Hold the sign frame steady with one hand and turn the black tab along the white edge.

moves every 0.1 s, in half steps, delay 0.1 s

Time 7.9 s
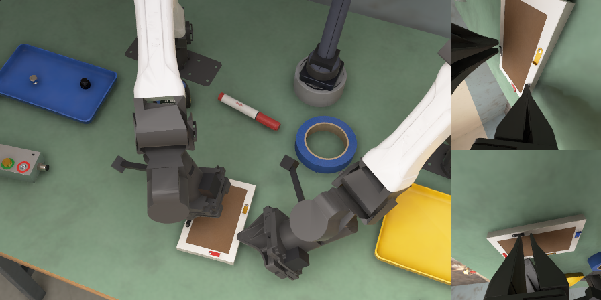C559 R481723349535594497525494597014 L503722339421560488561578489000

R471388529499496494500 L529426507505504493500
R460378538500494493513 L553410514506506487518
R454382543497494493500 L579404522506506487500
R452394542496494492504 L594408525507508490509
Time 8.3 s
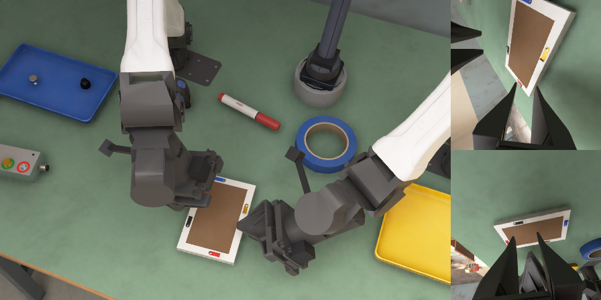C559 R477711351536593497526494596034 L506715340422562489563577490028

R460416531495496494500 L584420519503506495500
R470436516491498496500 L568440507500502500500
R482456505491498496500 L545468504500502500500
hold
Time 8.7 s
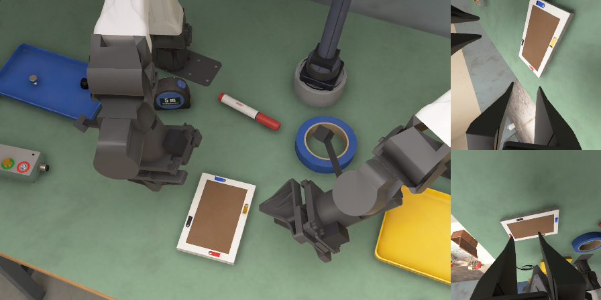C559 R470701355536593495526495596038 L515700340421560487561578489037

L520504509
hold
hold
hold
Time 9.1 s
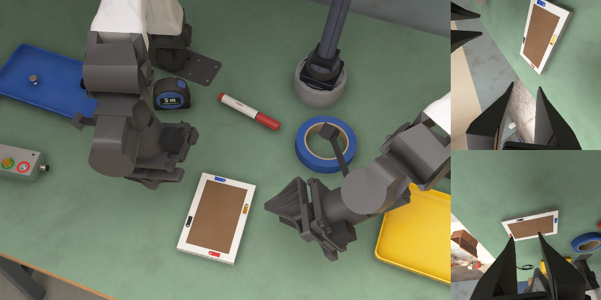C559 R469701355536593495526495596038 L516699339421560487561578489037

hold
hold
hold
hold
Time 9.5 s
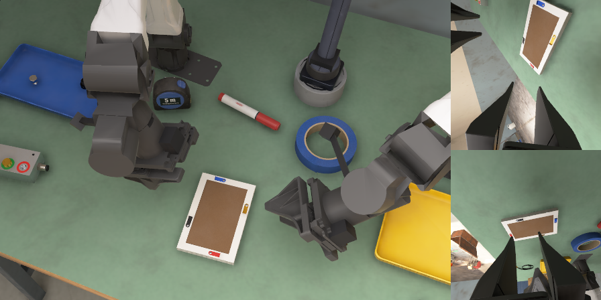C559 R469701355537593495526495596038 L516699340421560487561578489037

hold
hold
hold
hold
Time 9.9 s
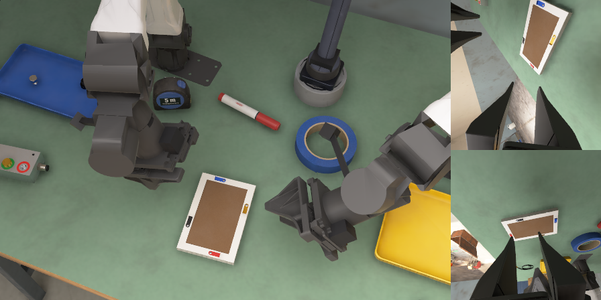C559 R469701355537593495526495596038 L516699340421560487561578489037

done
